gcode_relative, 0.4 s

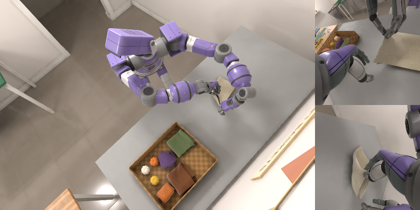R 443 270 145, 36 19 -91, -60 80 -7, 1, tips 19 43 123, 21 59 126, 4 57 125, -12 52 122. L 568 287 113, 7 13 -99, 31 94 15, 43, tips 15 -18 124, 21 -76 126, 4 -76 125, -12 -77 122. Base. Camera 922 -127 1311, -46 3 -89, 42 88 -19

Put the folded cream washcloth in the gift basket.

T1 G91 G1 X0.0 Y0.0 Z0.0 A0.0 B0.0 C0.0 S0.0
T2 G91 G1 X-9.9 Y-13.9 Z-18.5 A3.4 B-0.4 C-6.5 S42.1
T2 M100 (thumb) -0.1 -1.2 0.0
T2 M100 (index) 0.0 1.0 0.0
T2 M100 (middle) 0.0 1.0 0.0
T2 M100 (ring) 0.0 1.1 0.0
